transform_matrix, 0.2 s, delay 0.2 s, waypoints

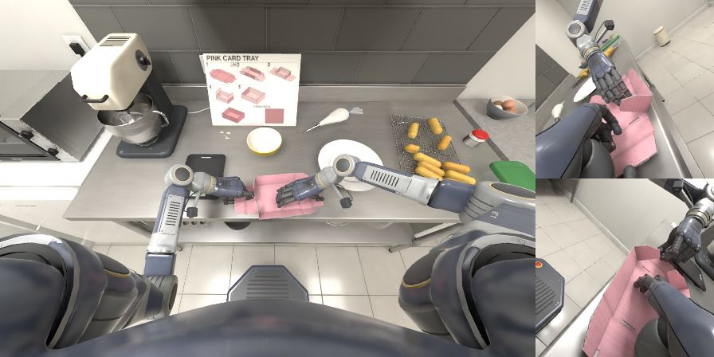R 388 -124 -4, 1 2 -100, -14 99 2, 96, tips 15 -37 105, 21 129 107, 4 130 108, -12 131 104, -31 125 83. L 386 99 19, 3 -23 -97, -12 96 -24, 29, tips 16 -16 107, 16 -76 107, 6 -44 74, -10 -40 66, -22 -39 60. Base. Head 0 58. Camera 97 1 641, 53 0 -85, 0 -100 0
right matrix: -0.990 -0.144 0.009 0.388 -0.144 0.989 0.021 -0.124 -0.012 0.020 -1.000 -0.004; gripper: 0.096; thumb: 0.015 -0.037 0.105; index: 0.021 0.129 0.107; middle: 0.004 0.130 0.108; ring: -0.012 0.131 0.104; little: -0.031 0.125 0.083
left matrix: -0.993 -0.115 0.032 0.386 -0.119 0.965 -0.235 0.099 -0.004 -0.237 -0.972 0.019; gripper: 0.029; thumb: 0.016 -0.016 0.107; index: 0.016 -0.076 0.107; middle: 0.006 -0.044 0.074; ring: -0.010 -0.040 0.066; little: -0.022 -0.039 0.060
base: 0.000 0.000 0.000
head: 0.000 1.013

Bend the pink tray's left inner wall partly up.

right matrix: -0.991 -0.135 0.003 0.389 -0.135 0.990 -0.031 -0.128 0.001 -0.031 -1.000 -0.017; thumb: 0.015 -0.031 0.110; middle: 0.000 0.117 0.116; ring: -0.012 0.130 0.104
left matrix: -0.993 -0.109 0.034 0.387 -0.115 0.951 -0.287 0.082 -0.001 -0.289 -0.957 0.036; gripper: 0.026; thumb: 0.016 -0.019 0.106; index: 0.016 -0.077 0.108; middle: 0.006 -0.044 0.073; little: -0.021 -0.039 0.059
head: 0.000 1.009
